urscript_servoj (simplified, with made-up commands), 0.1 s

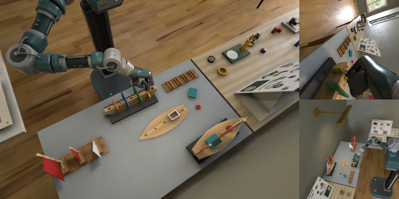R joints 68 51 -78 115 61 -44 -29, 542 -46 104, 55 -3 -83, 7 100 1, 0, tips 21 44 80, 17 48 125, 6 43 75, -10 40 66, -23 39 60. Torso joints 636. Base. Camera 874 -294 825, -34 29 -89, 55 83 6
servoj([1.1936, 0.8942, -1.3668, 2.0156, 1.0723, -0.7671, -0.5005])
rq_move(255)
set_thumb([0.021, 0.044, 0.080])
set_index([0.017, 0.048, 0.125])
set_middle([0.006, 0.043, 0.075])
set_ring([-0.010, 0.040, 0.066])
set_little([-0.023, 0.039, 0.060])
set_torso([0.636])
set_base([0.000, 0.000, 0.0000])

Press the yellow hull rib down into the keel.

servoj([1.2292, 0.9534, -1.3460, 2.0420, 1.1623, -0.7804, -0.5537])
set_thumb([0.021, 0.044, 0.081])
set_index([0.017, 0.049, 0.125])
set_middle([0.006, 0.044, 0.075])
set_little([-0.022, 0.038, 0.060])
